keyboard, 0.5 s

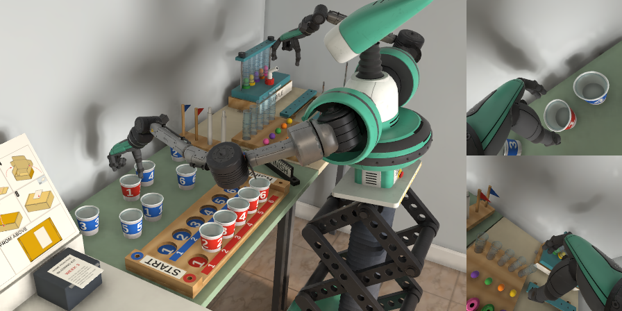R 217 689 2004, -5 100 3, -87 -6 50, 82, tips 15 -1 124, 24 95 125, 6 95 126, -10 41 66, -22 39 60. L -318 892 1493, 0 100 0, 87 0 -49, 82, tips 15 2 125, 24 -95 125, 6 -95 125, -10 -40 66, -21 -40 59. Base. Camera 998, 1 49 87, 100 -2 0

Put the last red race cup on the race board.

L> d3 f38 w4
